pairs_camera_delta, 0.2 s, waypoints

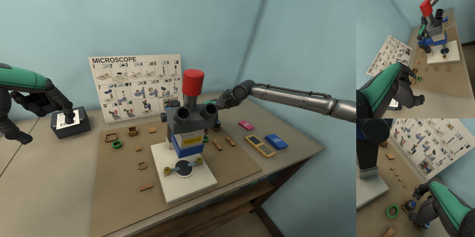R 124 20 602, -4 80 60, -67 -47 58, 41, tips 15 19 124, 23 75 125, 6 75 125, -10 40 66, -21 39 60. L -249 16 258, -6 79 60, -56 47 -68, 34, tips 15 -13 124, 15 -80 126, 6 -44 74, -10 -40 66, -21 -39 59. Base. Head -14 26. Camera 443, 5 -80 -60

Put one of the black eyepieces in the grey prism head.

R: position x=-1 y=+12 z=+9 rotation rx=+0.2 ry=+0.0 rz=+0.0 grip=-10 thumb thumb_x=+0 thumb_y=+5 thumb_z=+0 index index_x=+0 index_y=-5 index_z=+0 middle middle_x=+0 middle_y=-5 middle_z=+0 ring ring_x=+0 ring_y=+0 ring_z=+0 little little_x=+0 little_y=+0 little_z=+0 | L: grip=+1 thumb thumb_x=+0 thumb_y=+0 thumb_z=+0 index index_x=+0 index_y=+0 index_z=+0 middle middle_x=+0 middle_y=+0 middle_z=+0 ring ring_x=+0 ring_y=+0 ring_z=+0 little little_x=+0 little_y=+0 little_z=+0 | base forward=+0 left=+0 turn_left=+0.0 | head pan=+0.1 tilt=+0.0
